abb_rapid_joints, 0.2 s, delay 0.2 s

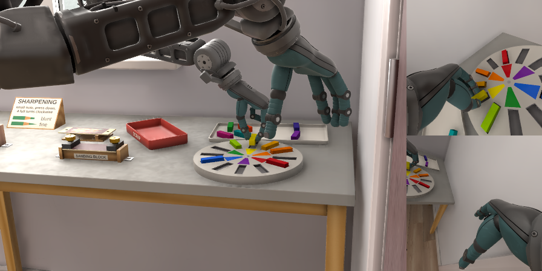R joints -48 31 32 144 49 -65 -9, 300 -354 217, 0 -1 -100, 96 29 0, 96, tips 15 -12 123, 21 106 124, 4 106 125, -13 107 122. L joints 7 43 -48 110 18 -48 25, 411 135 46, 0 0 -100, -86 51 0, 11, tips 15 -33 125, 24 -60 125, 6 -59 126, -10 -41 59. Torso joints 532. Base. Camera -27 -1016 428, 25 92 -30, 96 -27 -4
T_ROB_R: MoveAbsJ [-47.7,30.6,31.5,143.8,49.0,-65.2,-8.8], vmax, fine, tool0;
T_ROB_R: g_MoveTo 96.0;
T_ROB_R: Set_thumb [14.9,-12.0,123.1];
T_ROB_R: Set_index [21.1,105.6,124.2];
T_ROB_R: Set_middle [3.9,106.3,125.3];
T_ROB_R: Set_ring [-12.5,106.7,121.6];
T_ROB_L: MoveAbsJ [7.1,42.7,-48.1,110.4,18.3,-47.7,25.0], vmax, fine, tool0;
T_ROB_L: g_MoveTo 11.1;
T_ROB_L: Set_thumb [14.9,-33.5,124.6];
T_ROB_L: Set_index [23.7,-59.9,125.4];
T_ROB_L: Set_middle [5.9,-59.3,125.6];
T_ROB_L: Set_ring [-9.9,-41.1,59.0];
Set_torso [531.8];
Set_base [0.0,0.0,0.0];

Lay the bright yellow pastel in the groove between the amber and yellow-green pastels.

T_ROB_L: MoveAbsJ [7.2,42.6,-48.4,109.9,18.5,-47.5,24.7], vmax, fine, tool0;
T_ROB_L: g_MoveTo 0.0;
T_ROB_L: Set_thumb [15.9,-39.7,123.3];
T_ROB_L: Set_index [23.7,-56.5,124.4];
T_ROB_L: Set_middle [6.5,-56.2,124.7];
T_ROB_L: Set_ring [-9.9,-41.1,58.9];
Set_base [0.0,-0.1,0.0];
